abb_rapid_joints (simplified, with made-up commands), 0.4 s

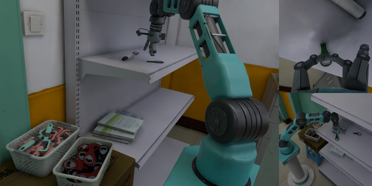R joints 43 38 61 0 74 9, 456 -413 1129, 10 -9 -99, 60 -79 13, 0, tips 0 -9 108, 19 82 112, 0 3 109, -19 82 112. Camera 43 560 1299, 40 -85 -34, -89 -45 10
MoveAbsJ [43.4,37.6,60.7,0.2,73.9,8.7], v10, fine, tool0;
g_MoveTo 0.0;
Set_thumb [0.0,-8.5,107.9];
Set_index [19.3,82.3,112.0];
Set_middle [0.0,3.4,109.3];
Set_ring [-19.3,82.1,111.8];

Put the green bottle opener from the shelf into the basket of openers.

MoveAbsJ [43.4,37.9,60.9,0.3,74.3,4.4], v20, fine, tool0;
g_MoveTo 39.5;
Set_thumb [0.0,-28.2,108.9];
Set_index [19.3,85.8,108.5];
Set_middle [0.0,26.2,109.2];
Set_ring [-19.3,85.7,108.6];
